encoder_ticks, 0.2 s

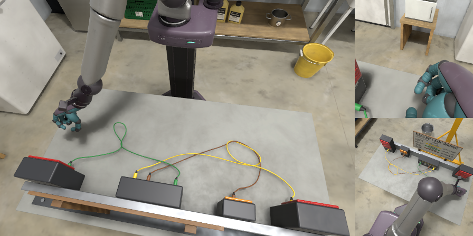R joints 11 55 -20 96 66 -14 17, 587 -316 121, 50 -2 -87, -5 -100 0, 13, tips 17 27 106, 17 67 108, 6 43 74, -10 40 66, -22 39 59. Torso joints 828. Base. Camera 814 176 772, -47 -12 -87, -19 98 -3
2168,2674,1820,3143,2800,1889,2238,13,17,27,106,17,67,108,6,43,74,-10,40,66,-22,39,59,828,0,0,2048

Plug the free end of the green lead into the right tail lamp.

2297,2581,1950,3266,2564,1786,2388,13,17,27,106,17,67,108,6,43,74,-10,40,66,-21,39,59,828,0,0,2048
